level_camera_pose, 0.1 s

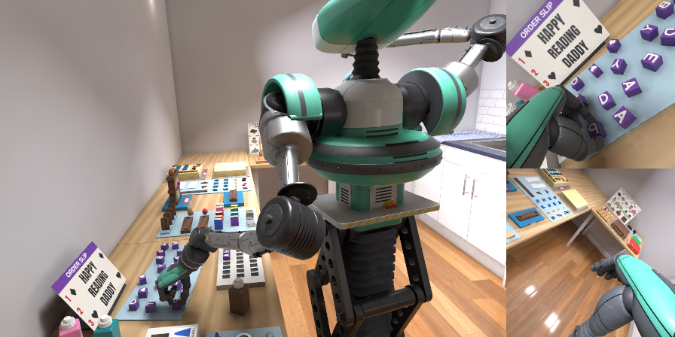R 381 80 1284, 0 100 0, -30 0 95, 96, tips 15 -12 123, 21 106 124, 4 106 125, -13 107 122, -28 104 102. L -246 574 778, 0 100 1, 100 0 -10, 10, tips 15 -28 125, 15 -63 126, 6 -43 74, -10 -40 66, -22 -39 60. Base. Camera 606, -1 25 97, 100 5 0
R595520571500600500470500595096t500500500i500500500m500500500r500500500l500500500 L438644445500600501600500490010t500500500i500500500m500500500r500500500l500500500 B500500500

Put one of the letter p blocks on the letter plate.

L438643445500600501600500490000t501488496i502512496m500500497r500500498l501500498
